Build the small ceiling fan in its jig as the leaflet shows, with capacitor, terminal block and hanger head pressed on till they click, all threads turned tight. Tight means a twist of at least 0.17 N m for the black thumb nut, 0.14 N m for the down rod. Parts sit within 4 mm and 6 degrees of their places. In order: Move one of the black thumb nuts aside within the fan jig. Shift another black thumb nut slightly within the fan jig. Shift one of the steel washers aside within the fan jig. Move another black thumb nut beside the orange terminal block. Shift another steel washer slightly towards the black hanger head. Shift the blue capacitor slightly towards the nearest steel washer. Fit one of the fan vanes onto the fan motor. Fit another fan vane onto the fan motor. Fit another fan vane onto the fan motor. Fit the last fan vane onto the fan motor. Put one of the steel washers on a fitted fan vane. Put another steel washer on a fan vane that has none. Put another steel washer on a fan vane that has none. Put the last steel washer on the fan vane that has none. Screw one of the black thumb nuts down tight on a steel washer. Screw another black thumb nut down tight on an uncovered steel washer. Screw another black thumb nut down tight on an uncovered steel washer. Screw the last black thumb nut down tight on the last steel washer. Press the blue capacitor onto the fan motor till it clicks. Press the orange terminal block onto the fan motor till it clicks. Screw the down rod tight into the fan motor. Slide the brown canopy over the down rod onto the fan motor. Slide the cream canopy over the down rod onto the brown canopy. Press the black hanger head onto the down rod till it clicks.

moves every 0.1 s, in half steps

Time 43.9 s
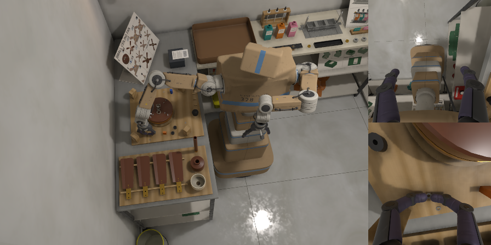C563 R413936454500600500599500485005t500487630i500509631e442833489 L580902433500600500401500488126t500575646i500426647e632825441

R503482503
R504484501498498499500
R513488498498494499500
R524488494500488500500
R538492490500480500500
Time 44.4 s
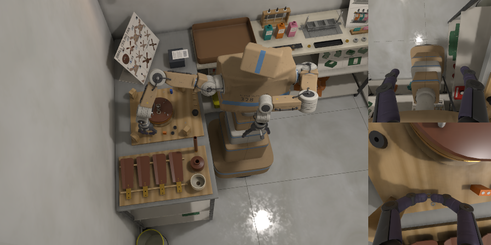C563 R417933452500600500600500491005t500487630i500509631e443831490 L580902433500600500401500488126t500575646i500426647e632825441

R543500490500478500500
R531514492500484500500
R511522499
R503516503
hold
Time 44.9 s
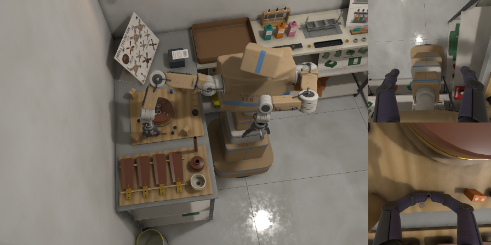C563 R421937451500600500600500501005t500487630i500509631e443832489 L579902433500600500401500488126t500575646i500426647e632825441

hold
R502496501
Rt500503498i500496497
R502498501t500501499i500498499
R503500503t500499500i500501500
